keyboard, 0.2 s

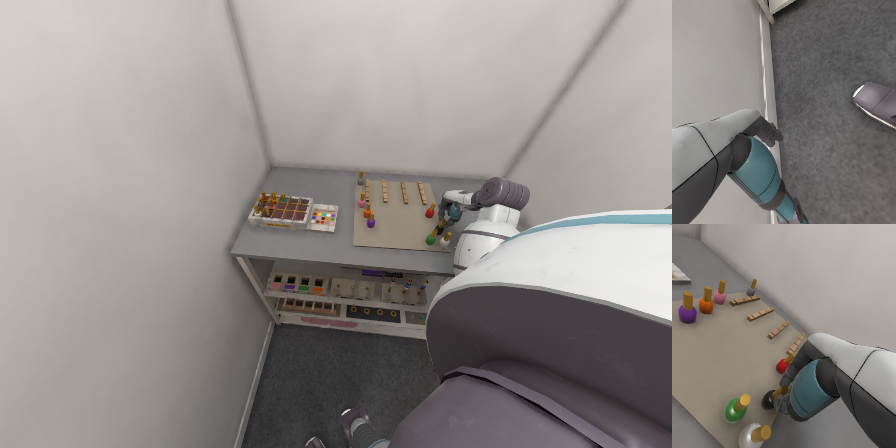R 403 613 557, 0 100 0, -12 0 99, 3, tips 22 42 153, 24 77 155, 8 54 93. L -334 1269 -234, 4 84 -54, 37 -51 -78, 119, tips 22 14 152, 30 -130 154, 6 -130 154. Base. Head -32 49. Camera 1541, 0 75 66, 100 0 0

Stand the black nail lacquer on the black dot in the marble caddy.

R> r3 x2 thumb 0 -1 0 index -1 2 0
